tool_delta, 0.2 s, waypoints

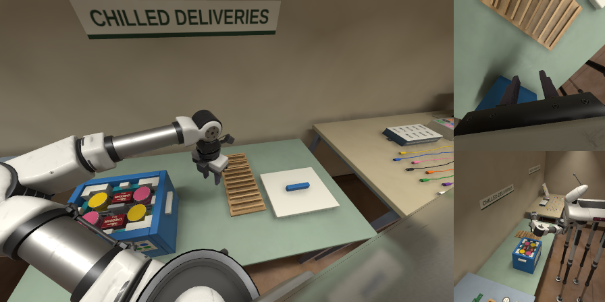R -54 446 322, -1 100 0, 83 1 -55, 40. Base. Camera 659, 0 70 72, 100 0 0

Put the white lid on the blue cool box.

R546545519499501520500 B500500500
